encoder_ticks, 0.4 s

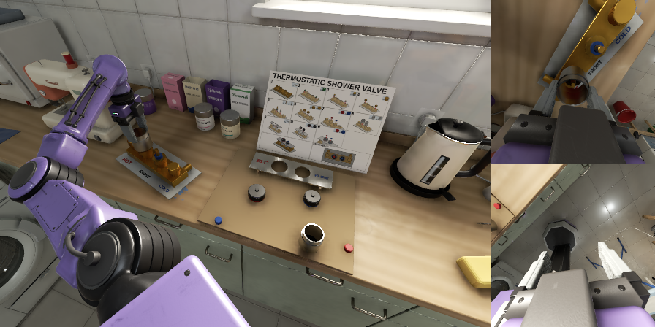R joints 152 65 58 127 -16 -119 97, 354 -234 268, 0 0 -100, 0 -100 0, 94. L joints 118 111 84 75 -55 -135 -43, 239 749 140, 0 0 -100, -82 -57 0, 58. Torso joints 766. Base. Head 47 46. Camera 105 60 604, 47 51 -72, 74 -68 0
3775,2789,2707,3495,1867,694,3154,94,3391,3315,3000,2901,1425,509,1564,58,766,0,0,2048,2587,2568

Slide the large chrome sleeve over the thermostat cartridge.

3775,2789,2707,3496,1867,694,3154,94,3404,3330,2957,2908,1386,567,1525,47,766,0,0,2048,2587,2568
